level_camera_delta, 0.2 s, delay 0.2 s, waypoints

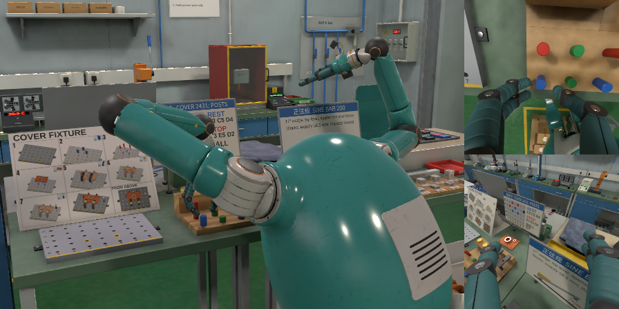R 264 144 1712, -77 42 49, 49 -11 86, 126, tips 0 -75 146, 12 74 147, -12 74 147. L -87 478 1376, 0 100 0, 91 0 42, 34, tips 0 27 146, 12 -25 147, -12 -25 147. Base. Camera 547, 0 23 97, 100 1 0

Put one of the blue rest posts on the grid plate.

R501500500 L500506501500501500497t500498500i500502500m500502500 B500500500
